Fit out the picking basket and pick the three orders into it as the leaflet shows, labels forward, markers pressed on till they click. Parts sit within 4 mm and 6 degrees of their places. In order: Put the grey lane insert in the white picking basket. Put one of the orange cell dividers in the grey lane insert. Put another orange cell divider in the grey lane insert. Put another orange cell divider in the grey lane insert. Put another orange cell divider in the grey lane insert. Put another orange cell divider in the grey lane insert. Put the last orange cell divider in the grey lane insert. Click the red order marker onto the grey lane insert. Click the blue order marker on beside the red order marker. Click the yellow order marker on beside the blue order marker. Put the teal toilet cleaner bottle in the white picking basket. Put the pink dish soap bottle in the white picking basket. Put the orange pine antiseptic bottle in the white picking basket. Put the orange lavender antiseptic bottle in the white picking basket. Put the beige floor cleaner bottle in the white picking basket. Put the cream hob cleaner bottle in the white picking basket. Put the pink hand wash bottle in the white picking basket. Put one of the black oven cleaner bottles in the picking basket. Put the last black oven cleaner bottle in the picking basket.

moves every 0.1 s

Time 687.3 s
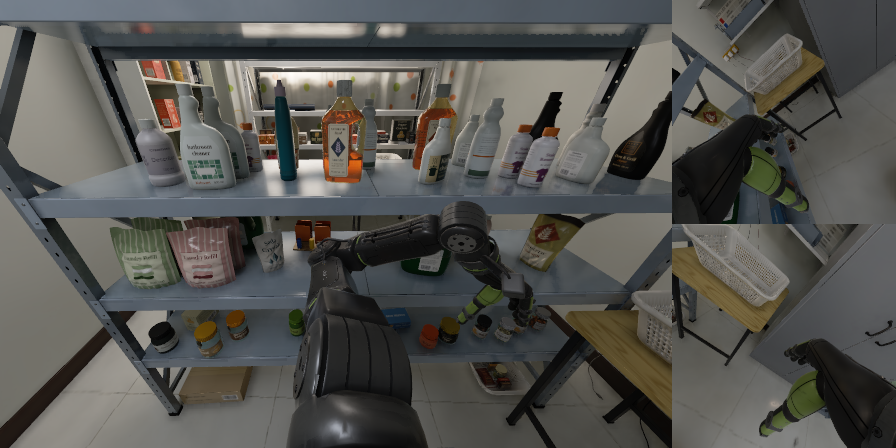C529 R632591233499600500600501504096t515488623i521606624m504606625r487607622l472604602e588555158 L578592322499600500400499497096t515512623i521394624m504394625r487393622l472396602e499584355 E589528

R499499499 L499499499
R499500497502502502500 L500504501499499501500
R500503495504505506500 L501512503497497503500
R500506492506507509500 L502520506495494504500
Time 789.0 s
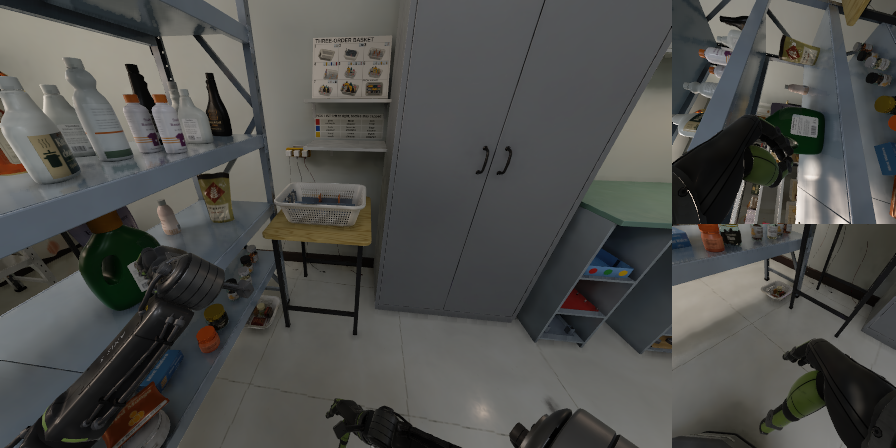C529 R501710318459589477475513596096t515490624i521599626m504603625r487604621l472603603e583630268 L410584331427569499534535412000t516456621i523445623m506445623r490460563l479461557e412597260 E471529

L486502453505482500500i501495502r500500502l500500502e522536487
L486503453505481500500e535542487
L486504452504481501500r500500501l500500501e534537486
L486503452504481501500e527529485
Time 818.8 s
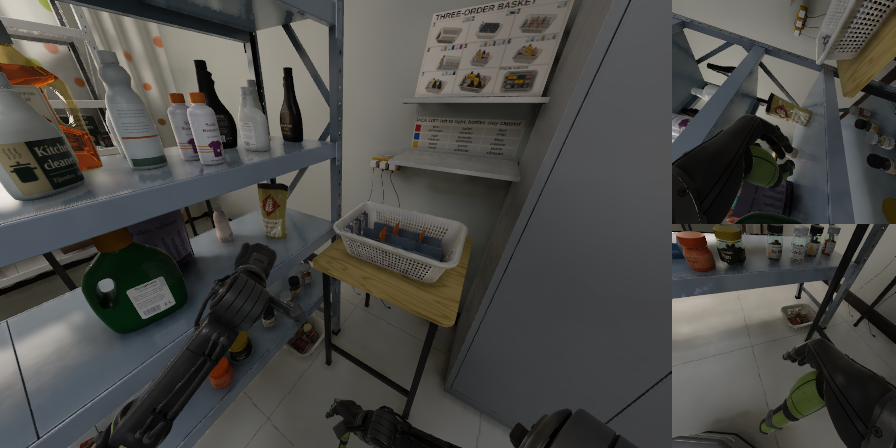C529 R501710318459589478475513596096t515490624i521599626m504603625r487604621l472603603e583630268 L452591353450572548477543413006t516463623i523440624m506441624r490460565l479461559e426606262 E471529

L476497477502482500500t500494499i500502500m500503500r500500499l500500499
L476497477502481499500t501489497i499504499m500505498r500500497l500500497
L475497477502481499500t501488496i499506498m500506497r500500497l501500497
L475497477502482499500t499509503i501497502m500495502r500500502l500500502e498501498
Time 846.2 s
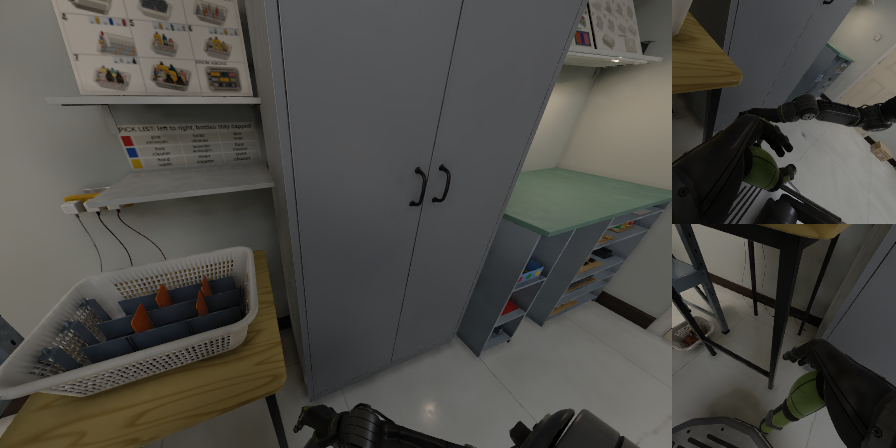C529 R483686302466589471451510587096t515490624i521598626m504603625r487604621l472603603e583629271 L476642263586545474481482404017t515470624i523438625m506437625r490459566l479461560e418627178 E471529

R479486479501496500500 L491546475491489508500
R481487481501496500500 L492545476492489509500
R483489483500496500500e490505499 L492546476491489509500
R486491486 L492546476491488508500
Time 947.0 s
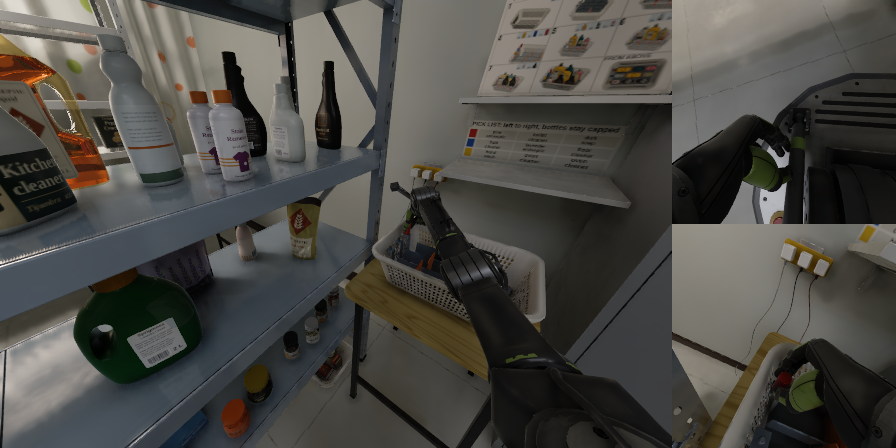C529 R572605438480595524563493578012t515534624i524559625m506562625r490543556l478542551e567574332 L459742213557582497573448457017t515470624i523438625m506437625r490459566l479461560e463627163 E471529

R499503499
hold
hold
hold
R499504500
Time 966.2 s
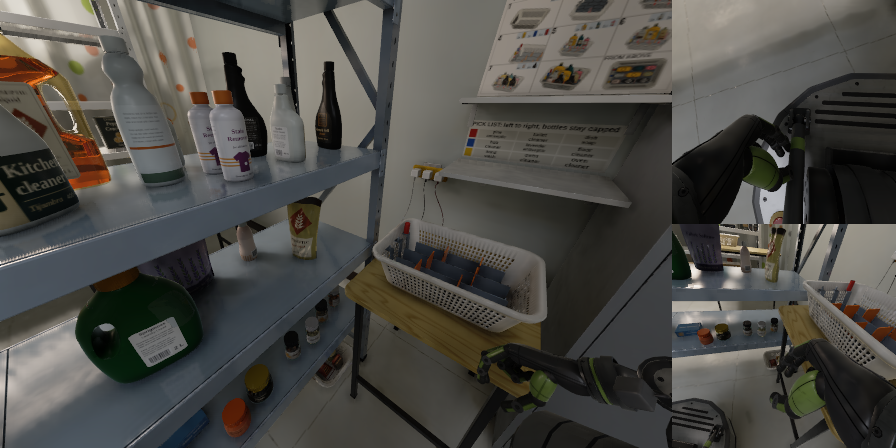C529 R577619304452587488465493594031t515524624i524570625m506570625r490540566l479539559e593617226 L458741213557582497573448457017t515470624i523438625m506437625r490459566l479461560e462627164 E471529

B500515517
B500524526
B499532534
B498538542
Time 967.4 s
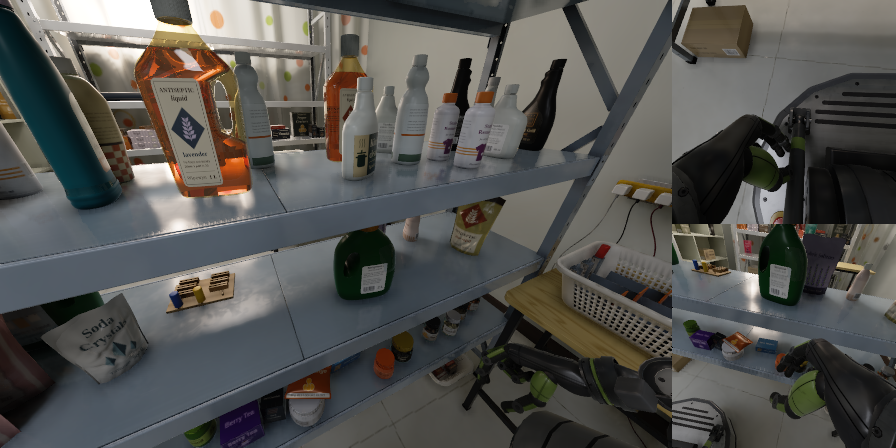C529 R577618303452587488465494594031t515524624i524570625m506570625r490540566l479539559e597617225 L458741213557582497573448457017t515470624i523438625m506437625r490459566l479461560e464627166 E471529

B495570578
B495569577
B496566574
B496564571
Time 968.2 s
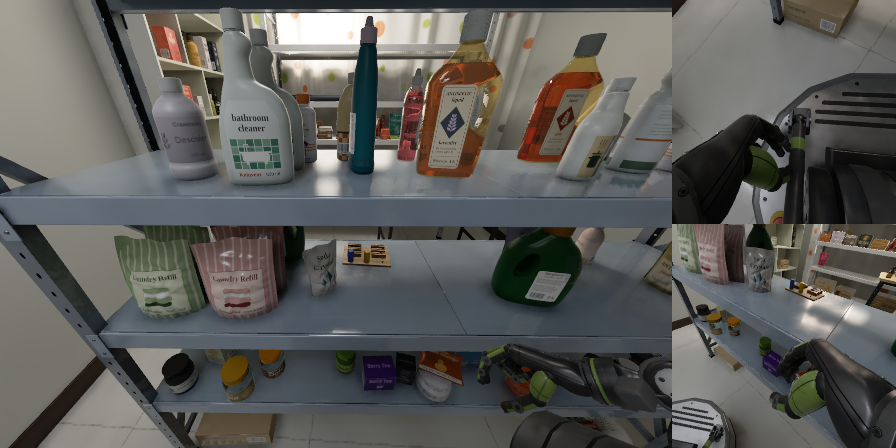C529 R578618304452587488465493594031t515524624i524570625m506570625r490540566l479539559e597617226 L459742213557582497573447457017t515470624i523438625m506437625r490459566l479461560e464627166 E471529

B498537541
B499531534
B500523526
B500515517
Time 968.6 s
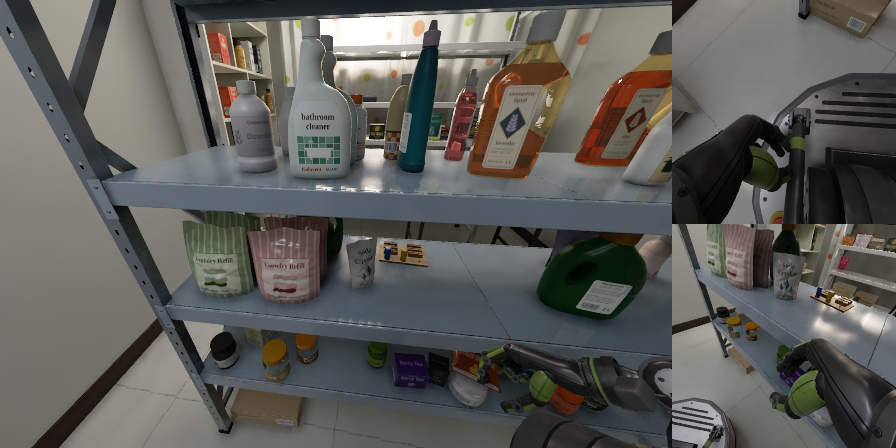C529 R578618304452587488465493594031t515524624i524570625m506570625r490540566l479539559e595617226 L459742213557582497573447457017t515470624i523438625m506437625r490459566l479461560e464627165 E471529

B500507508
hold
hold
R501492513500501500500t500497500i500502500m500502500
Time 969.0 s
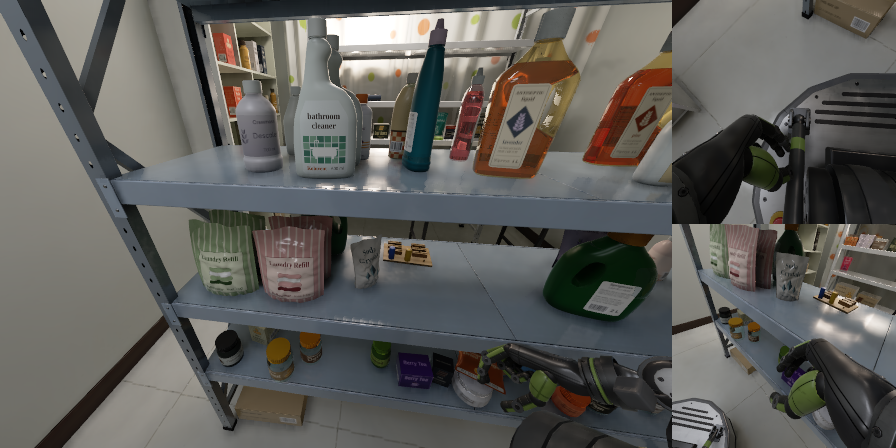C529 R577618304452587488466493594031t515524624i524570625m506570625r490540566l479539559e593617226 L458741213557582497573448457017t515470624i523438625m506437625r490459566l479461560e462627164 E471529

R502483526500503500500
R504478536500504501500i500502500
R504476542501505501500
R501480543500504500500
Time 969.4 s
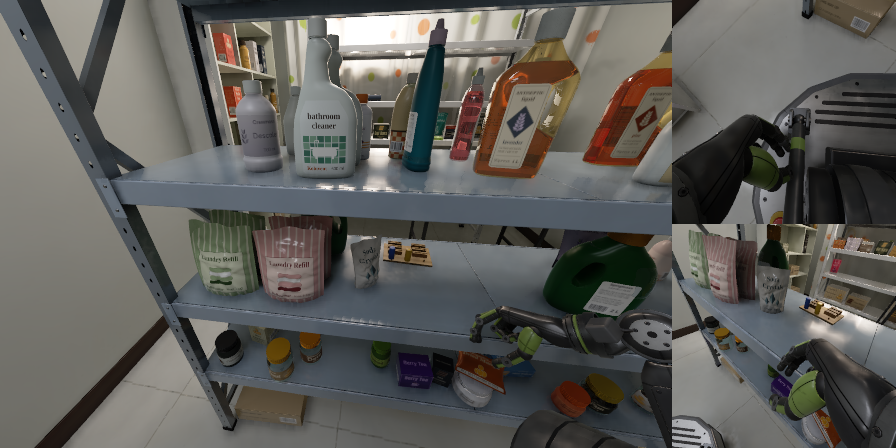C529 R579609321450586491471493596036t515521624i524572625m506572625r490540566l479539559e604614240 L458741213557582497573448457017t515470624i523438625m506437625r490459566l479461560e463627164 E471529

R496486541500503500500
R491493540
R487497540
R486499540
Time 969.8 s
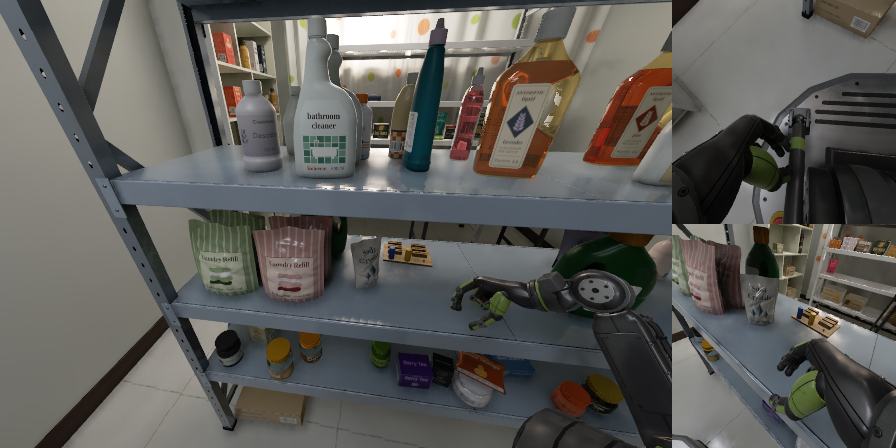C529 R575606338450586492473493596036t515521624i524572625m506572625r490540566l479539559e610609256 L458741213557582497573448457017t515470624i523438625m506437625r490459566l479461560e463627163 E471529

R486500539
R487500539
R487500539
R486500540
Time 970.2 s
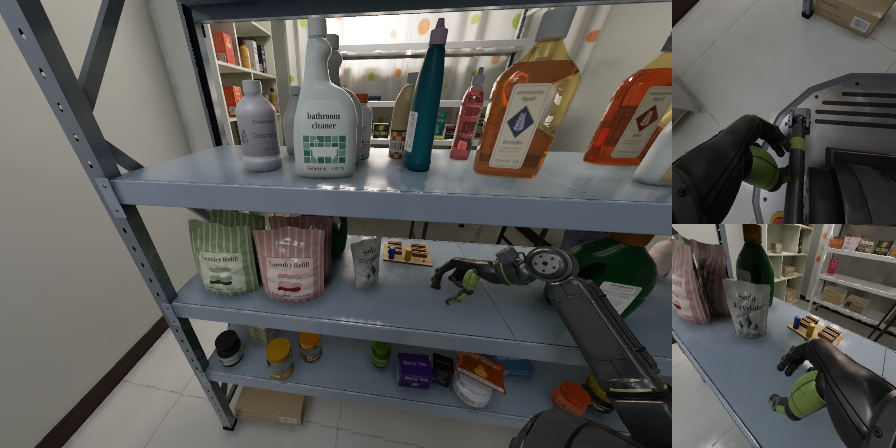C529 R570606355450586492473493596036t515521624i524572625m506572625r490540566l479539559e612604270 L458741213557582497573448457017t515470624i523438625m506437625r490459566l479461560e463627163 E471529

R486500540
R486500539
R486499539
R486499540
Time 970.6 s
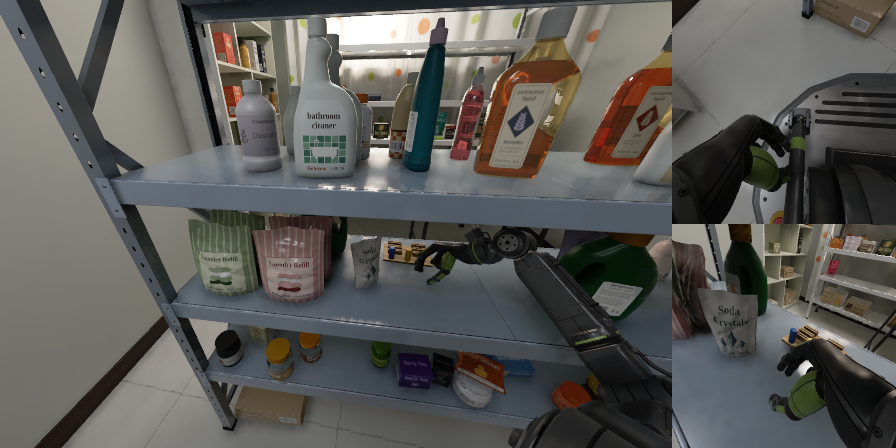C529 R564606373450586492473494596036t515521624i524572625m506572625r490540566l479539559e613596284 L458741213557582497573448457017t515470624i523438625m506437625r490459566l479461560e463627163 E471529

R486500540501500500500e498475530
R486500539e496474529
R486500538e492477529
R488500535e487485528
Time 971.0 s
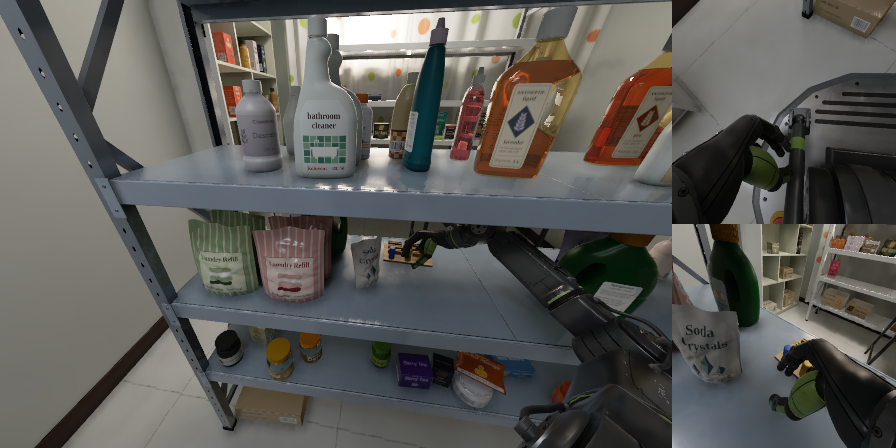C529 R559606389450586491473494596036t515521624i524572625m506572625r490540566l479539559e611584298 L458742213557582497573448457017t515470624i523438625m506437625r490459566l479461560e463627163 E471529

R489500533
R488500531
R487500529
R489500522
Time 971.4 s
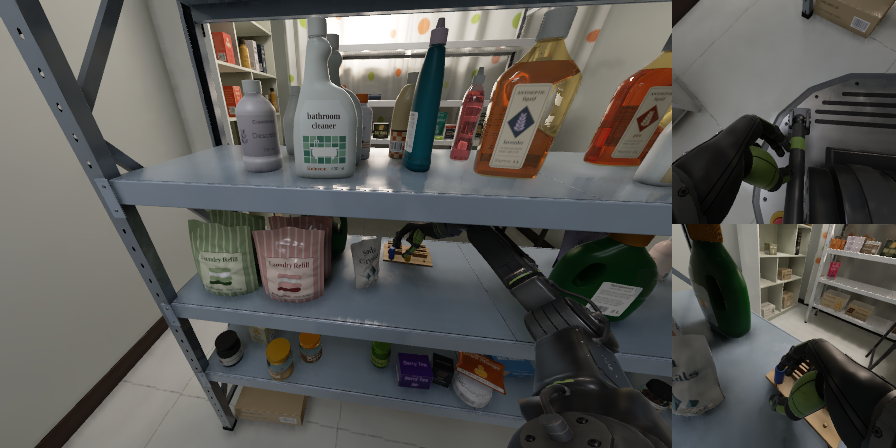C529 R555606402449586492473493596036t515521624i524572625m506572625r490540566l479539559e600585310 L458742212557582497573448457017t515470624i523438625m506437625r490459566l479461560e463627163 E471529

R494500510
hold
R499499500
hold
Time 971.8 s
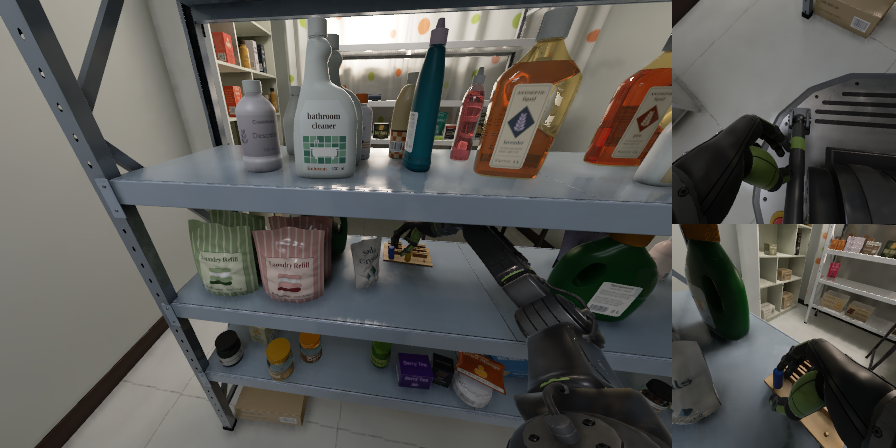C529 R555607404450586492473493596036t515521624i524572625m506572625r490540566l479539559e597586313 L458742212557582497573448457017t515470624i523438625m506437625r490459566l479461560e463627163 E471529

hold
hold
hold
R494502505
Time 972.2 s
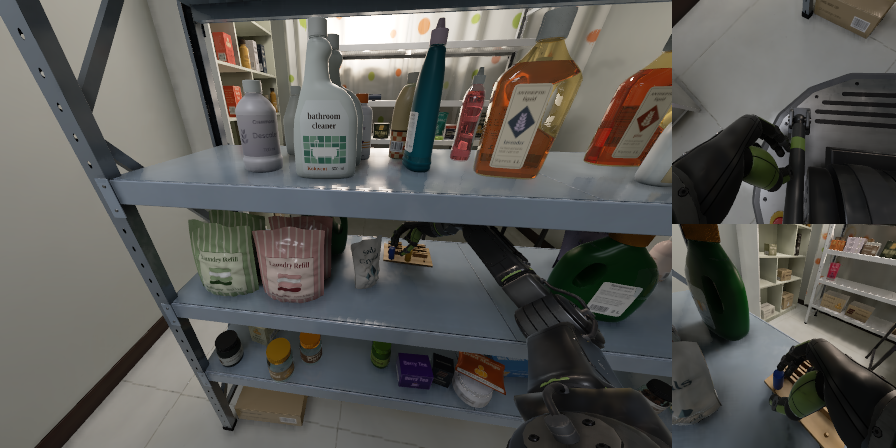C529 R555607404450586493473493596036t515521624i524572625m506572625r490540566l479539559e597586313 L458742212557582497573448457017t515470624i523438625m506437625r490459566l479461560e463627163 E471529

R489505510
R489508510500500499500
R492509508
R495510505
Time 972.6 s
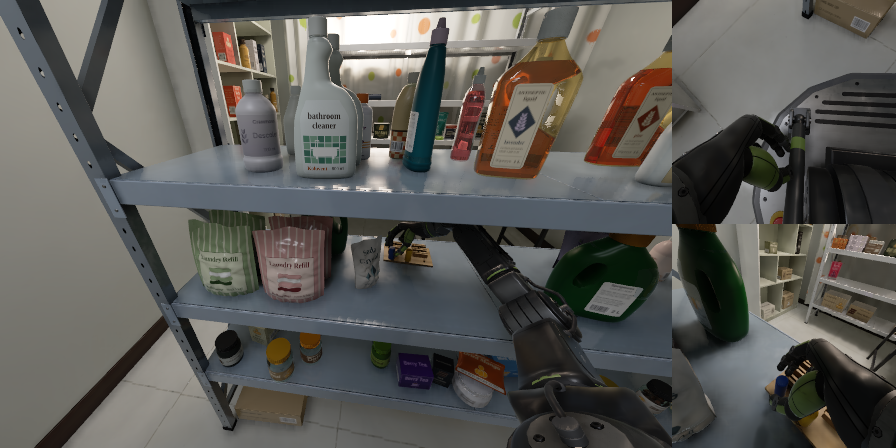C529 R551610408450586493473493596036t515521624i524572625m506572625r490540566l479539559e593587316 L458742212557582497573448457017t515470624i523438625m506437625r490459566l479461560e463627163 E471529

R497509502
R499506500
hold
Rm500501501
R499500500
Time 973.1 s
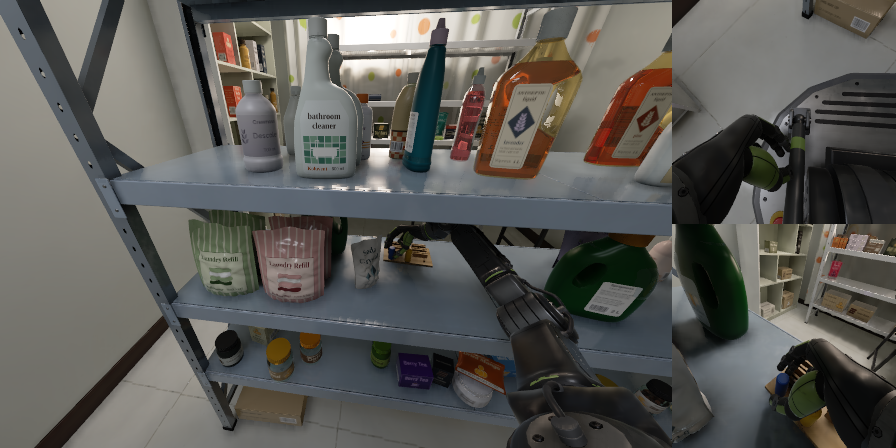C529 R551612408450586493473492596036t515521624i524572625m506572625r490540566l479539559e592588316 L458742212557582497573448457017t515470624i523438625m506437625r490459566l479461560e463627163 E471529

Rt500507500i500495500m500495501
Rt500512500i500489500m500489500
Rt500512500i500489500m500488500
Rt500510500i500489500
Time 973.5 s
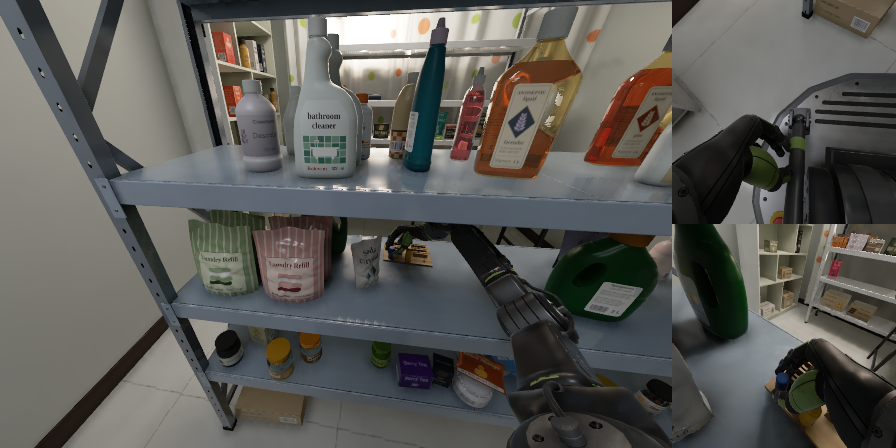C529 R551613408450586493473493596016t515531625i524562625m506562626r490540566l479539559e592588316 L458742212557582497573448457017t515470624i523438625m506437625r490459566l479461560e463627163 E471529

Rt500505498i499499499m500498498r500500499
Rt501514495i499497498m500494496r500500497l500500498
Rt502522490i498494496m499490494l501500497
Rt502521492i499492497m499489495r500500497
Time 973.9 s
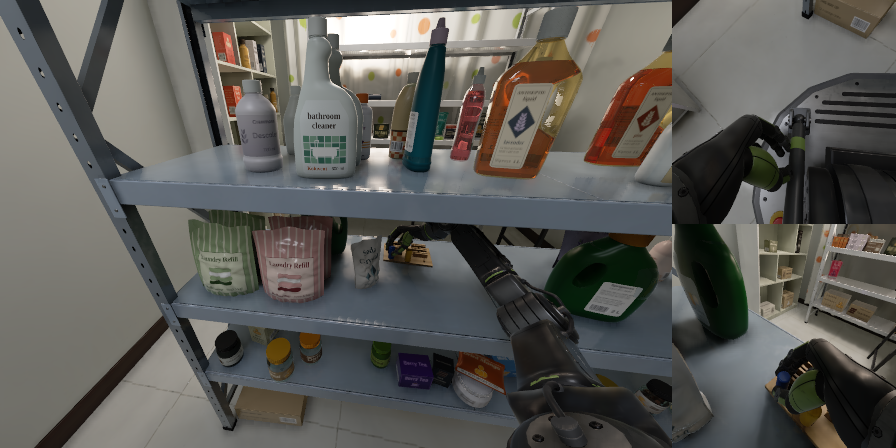C529 R551613408450586493473493596013t516534623i523561624m506563625r490540563l479539557e592588316 L458742212557582497573448457017t515470624i523438625m506437625r490459566l479461560e463627163 E471529

Rt500513496i499494499m500490497r500500497l501501497
Rr500500497
Rr500500497l500500498
Rr500500497l500500498
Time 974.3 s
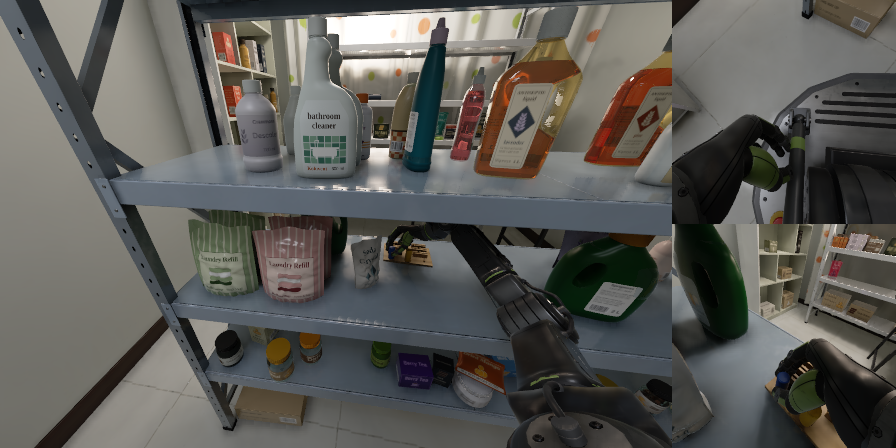C529 R551613408450586493473493596014t516533624i523560625m507562625r490540560l479540554e592588316 L458742212557582497573448457017t515470624i523438625m506437625r490459566l479461560e463627163 E471529

R499498500
R499493500t500515495r500501498l500501498
R500487498
R502488492501500500500
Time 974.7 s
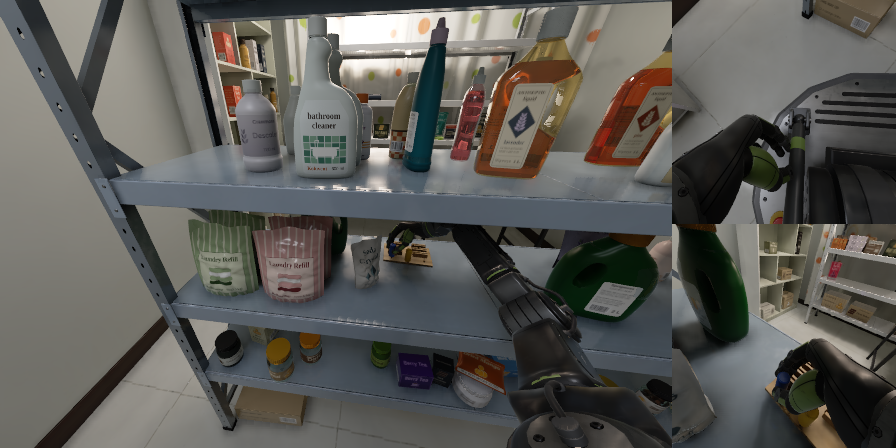C529 R551609407450586493473492596013t515533624i523560625m507562625r490541558l479541552e593587316 L458742212557582497573448457017t515470624i523438625m506437625r490459566l479461560e463627163 E471529

R505492485i499496498m499491496r499501499l500501499
R508495476
R509497470
R509498467t500516495i500495498m500490496r500501499e530494470
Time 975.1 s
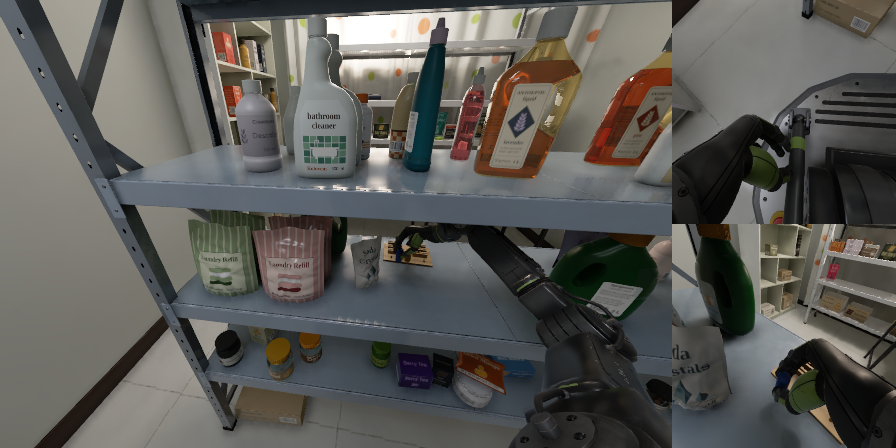C529 R555608396450587494473491596013t515533624i523560624m506562625r490541557l478542552e603585307 L458742212557582497573448457017t515470624i523438625m506437625r490459566l479461560e462627163 E471529

R509498466t501518494i499494498m500489495l500500499e524500471
R509499465t501521492i499492497m499488494r500501499e517511470
R511500461r500501499e513519467
R513501458
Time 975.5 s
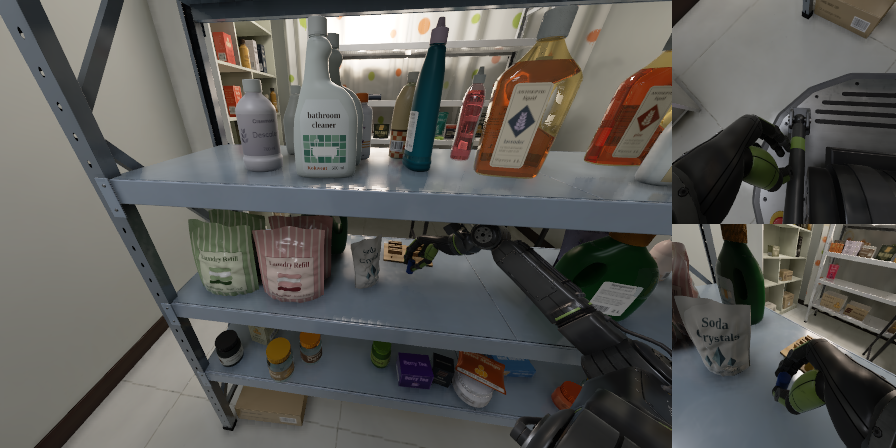C529 R559607379450587494473491596013t516534624i523560624m505562625r490543556l478542551e612589293 L458741212557582497573448457017t515470624i523438625m506437625r490459566l479461560e463627163 E471529

R514500455499500500500i499493498m500488495
R515500453
R515501451
R515501451
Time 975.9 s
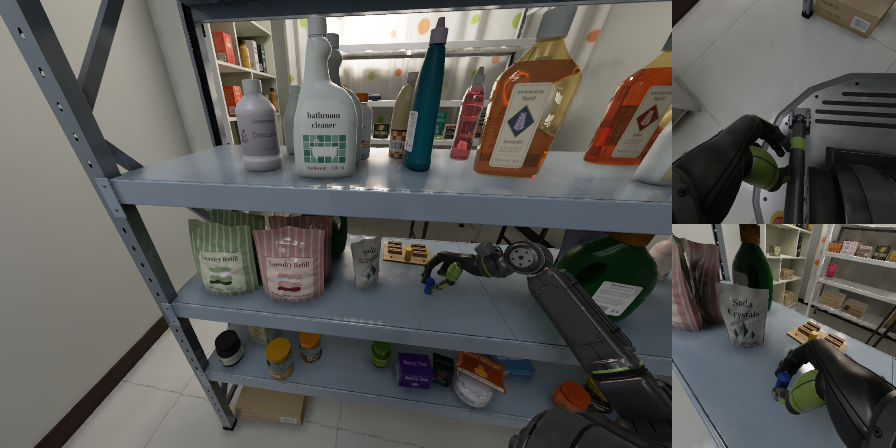C529 R566607359450587494474491596013t516534624i523560624m506562625r490543556l478542551e613601275 L458741213557582497573448457017t515470624i523438625m506437625r490459566l479461560e463627163 E471529

R515500451
R515500451
R515501450
R514502450
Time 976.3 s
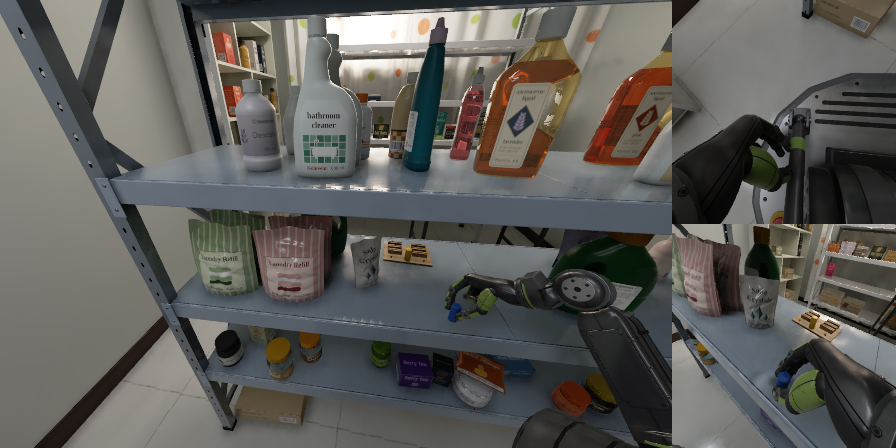C529 R573607337451587494474491596013t516534624i523560624m506562625r490543556l478542551e610609257 L458741213557582497573448457017t515470624i523438625m506437625r490459566l479461560e463627163 E471529

R513503451499498501500
R511506450499496501500
R508510452499494500500
R506512455499492500500t500520492m500487494
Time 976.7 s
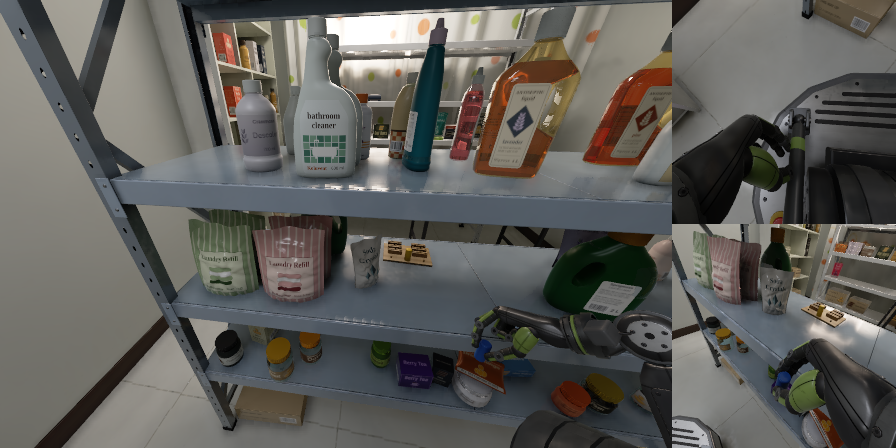C529 R578610316451587491468491594013t516534624i523560624m506562625r490543556l478542551e604613239 L458741213557582497573448457017t515470624i523438625m506437625r490459566l479461560e463627163 E471529

R504512461499492501500
R502510471499493501500
R500506484499495500500
Rt499518494i499494498m499488495
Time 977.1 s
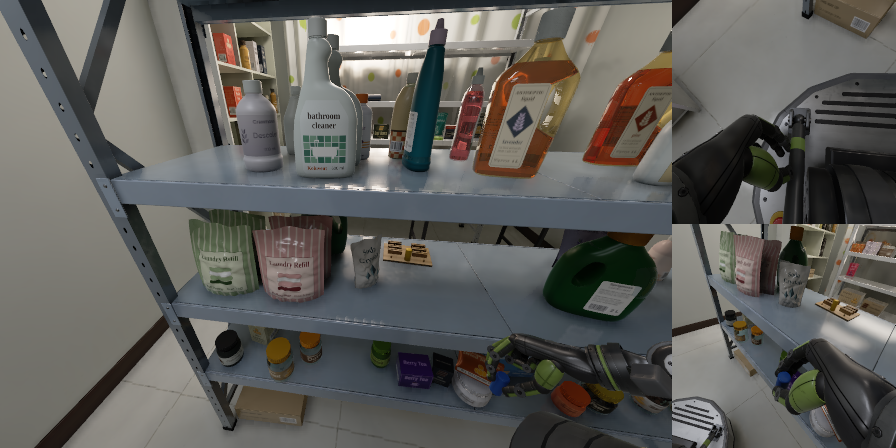C529 R579614305452587487460492591013t516534623i524560624m506562625r490543556l478542551e599614229 L458741213557582497573448457017t515470624i523438625m506437625r490459566l479461560e463627164 E471529

Rt498513496i499496499m500490496
R499500501
hold
Rt500514495i500497499
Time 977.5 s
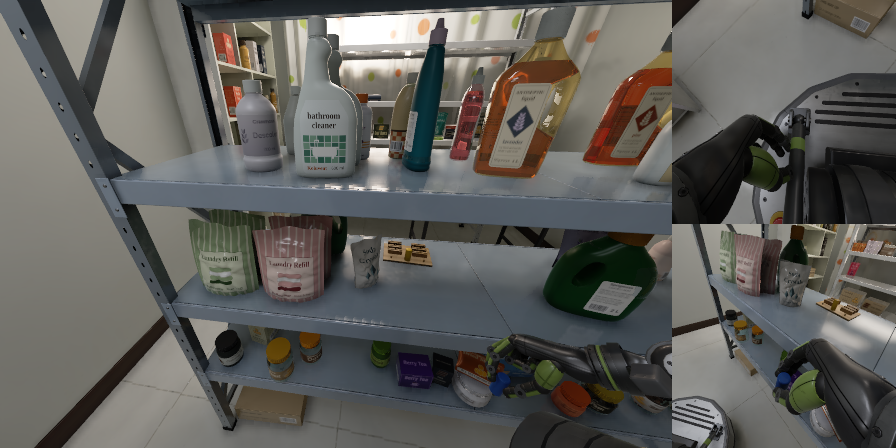C529 R579614305452586486460492591014t514533624i523559624m507562625r490543556l478542551e599614229 L458741213557582497573448457017t515470624i523438625m506437625r490459566l479461560e463627164 E471529

hold
R498500500
hold
hold
hold
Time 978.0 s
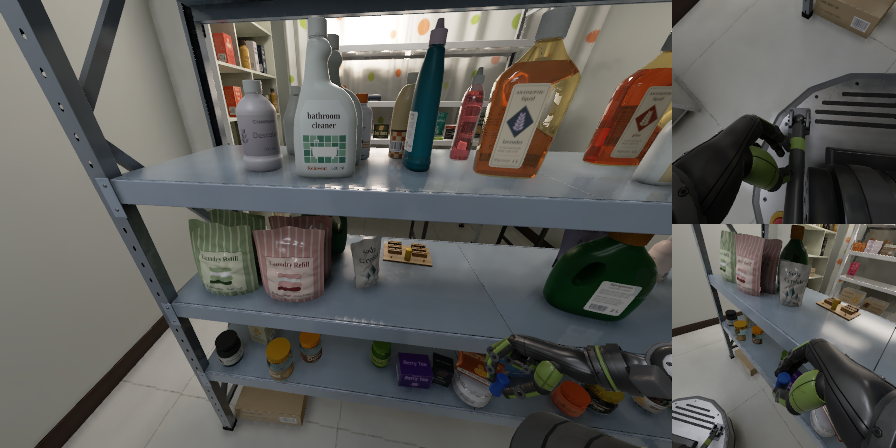C529 R579614305452586486460492591013t514533624i524559624m507562625r490543556l478542551e599614229 L458741213557582497573448457017t515470624i523438625m506437625r490459566l479461560e463627163 E471529

B499499500
B497496497
B493490491
B489483485
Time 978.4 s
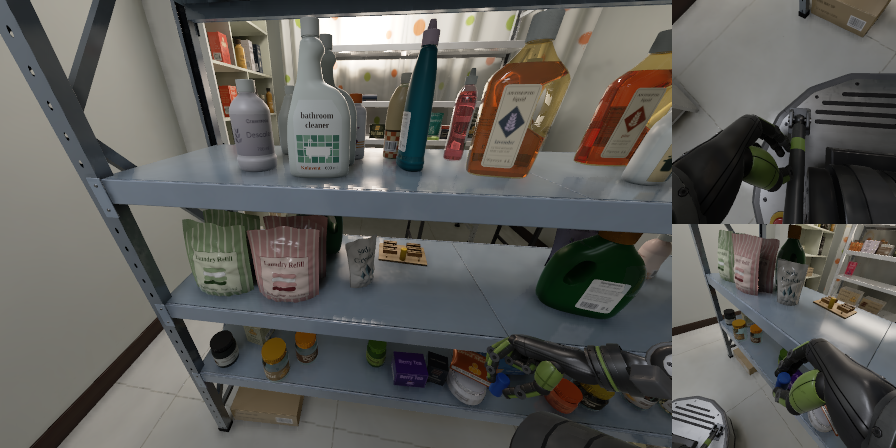C529 R579614305452587486460492591013t514533624i524559624m507562625r490543556l478542551e598614230 L459741213557582497573447457017t515470624i523438625m506437625r490459566l479461560e463627163 E471529

B485476481
B481471477
B477466472
R500499501t501514496m499490495 B474462469
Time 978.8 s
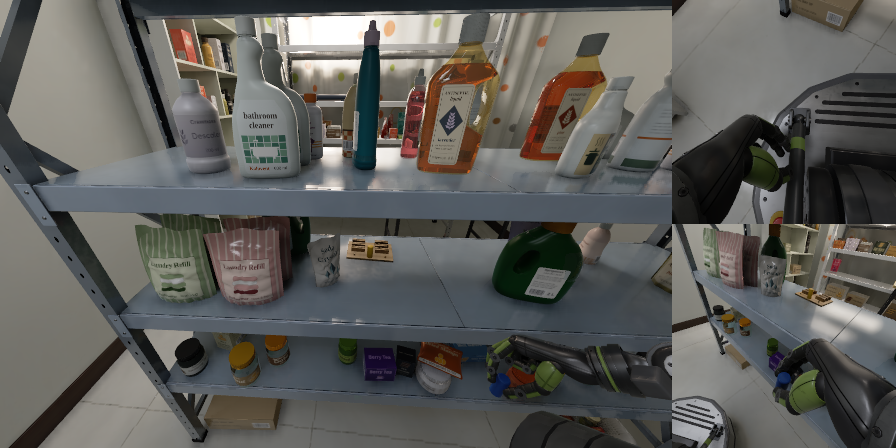C529 R579614304452586486460492591013t514533624i524559624m507562625r490543556l478542551e596614230 L459741213557582497573447457017t515470624i523438625m506437625r490459566l479461560e461627163 E471529

B470457465
B468453461
B466450459
B464448457
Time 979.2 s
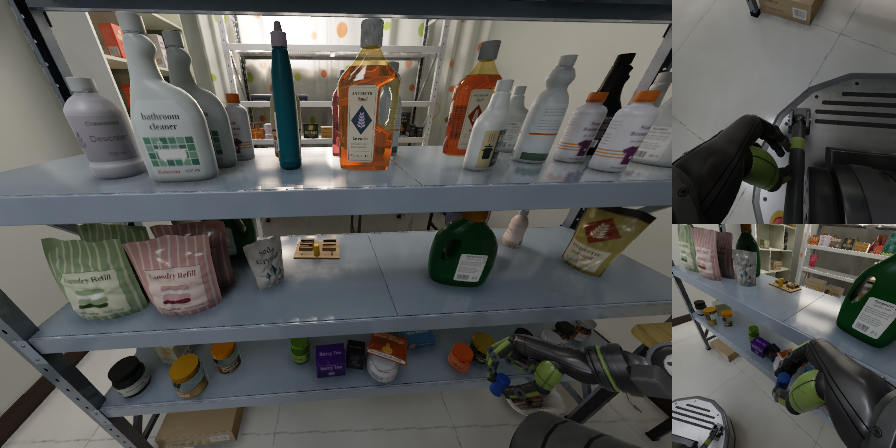C529 R579614305452586486460492591013t515533624i524560624m507562625r490543556l478542551e595614231 L458741213557582497573447457017t515470624i523438625m506437625r490459566l479461560e460627163 E471529

B462446455
B460444453
B459442452
B459442451
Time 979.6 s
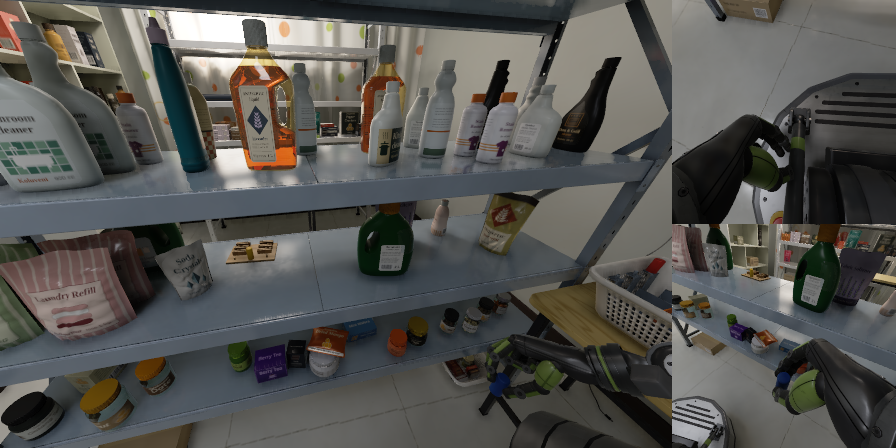C529 R579614305452586486460492591013t515533624i524560624m507562625r490543556l478542551e595614231 L458741213557582497573448457017t515470624i523438625m506437625r490459566l479461560e460627163 E471529

B460443452
B461444453
B462445454
B463446456
